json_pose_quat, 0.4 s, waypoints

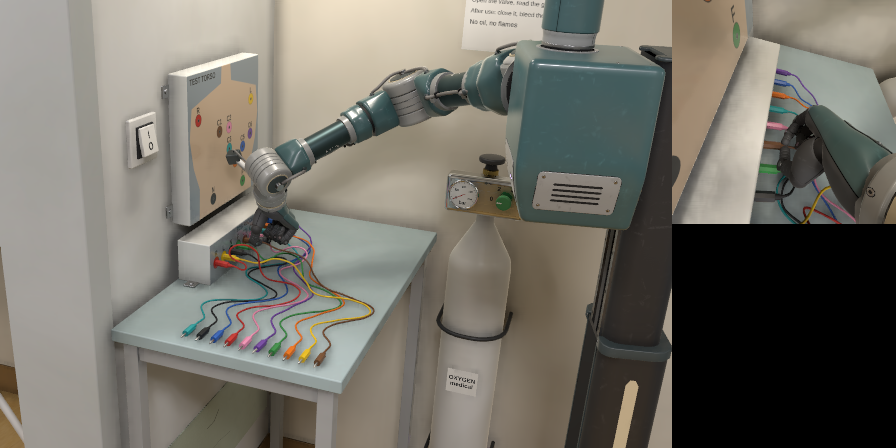R 553 -383 31, 38 1 -93, -44 -88 -19, 0, tips 15 38 106, 19 52 107, 7 45 63, -10 43 56, -22 42 51. Base. Camera 221 1074 656, 11 -93 -36, -99 -13 4
{"arm": {"position": [0.553, -0.383, 0.031], "rotation": [0.051, -0.951, 0.243, -0.185], "gripper": 0.000, "thumb": [0.015, 0.038, 0.106], "index": [0.019, 0.052, 0.107], "middle": [0.007, 0.045, 0.063], "ring": [-0.010, 0.043, 0.056], "little": [-0.022, 0.042, 0.051]}, "base": [0.000, 0.000, 0.000]}

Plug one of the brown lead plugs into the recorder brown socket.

{"arm": {"position": [0.568, -0.385, 0.035], "rotation": [0.052, -0.951, 0.242, -0.187], "thumb": [0.020, 0.053, 0.097], "index": [0.023, 0.039, 0.099], "middle": [0.007, 0.044, 0.064], "little": [-0.021, 0.041, 0.051]}}
